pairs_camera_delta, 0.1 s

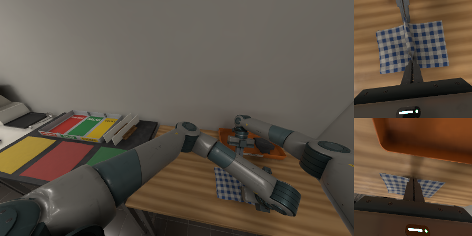R 347 275 680, -9 99 6, 99 10 -14, 2. L 322 372 560, 6 55 83, 98 10 -14, 3. Base. Camera 1472, 0 -81 -59

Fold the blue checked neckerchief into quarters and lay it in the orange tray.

R: position x=+0 y=-26 z=-20 rotation rx=+0.4 ry=+0.0 rz=+0.1 grip=-2 | L: position x=+0 y=-27 z=-20 rotation rx=-0.5 ry=+0.0 rz=+0.1 grip=-2 | base forward=+0 left=+0 turn_left=+0.0
